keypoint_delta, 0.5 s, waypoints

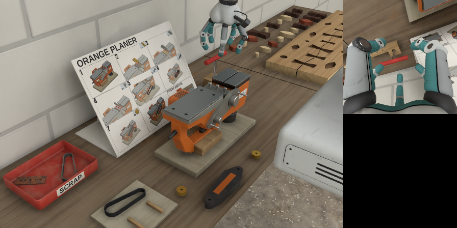R 164 495 1188, -7 100 5, -91 -9 40, 92, tips 0 -60 147, 48 -16 147, 29 41 146, -31 42 147, -50 -16 147. Base. Camera 698, 0 54 84, 100 0 0

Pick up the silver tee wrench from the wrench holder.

R506539551455499499536500511t500519500i486505500m492488500r509488500l514505500 B500500500
